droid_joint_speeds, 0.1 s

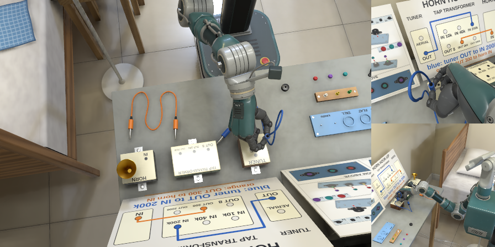R joints 21 15 -6 106 16 -70 63, 639 -147 81, 41 57 -71, 81 -59 -1, 3, tips 17 33 107, 19 57 109, 7 45 63, -10 43 56, -22 41 51. Torso joints 624. Camera 784 -353 835, -28 1 -96, 16 99 -3

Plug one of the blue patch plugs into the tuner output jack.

[-0.05, 0.11, 0.08, -0.04, 0.14, 0.08, -0.07, 1.00, 0.000, 0.000, 0.000, 0.000, 0.000, 0.000, 0.000, 0.000, 0.000, 0.000, 0.000, 0.000, 0.000, 0.000, 0.000, 0.002]
